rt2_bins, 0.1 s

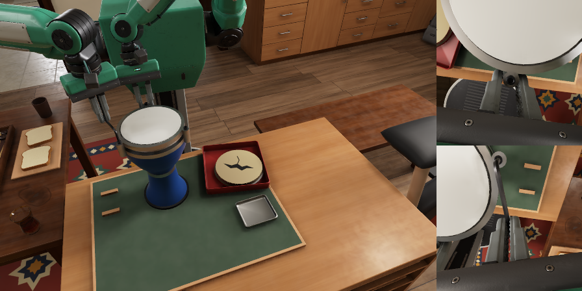R 472 -150 320, 0 -1 -100, 42 -91 1, 4. L 385 -49 271, 34 3 -94, 7 -100 -1, 18. Base. Camera 1113 7 753, -72 14 -68, 23 97 -4

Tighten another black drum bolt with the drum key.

0 127 130 128 128 127 121 255 128 128 128 128 128 128 255 128 128 128
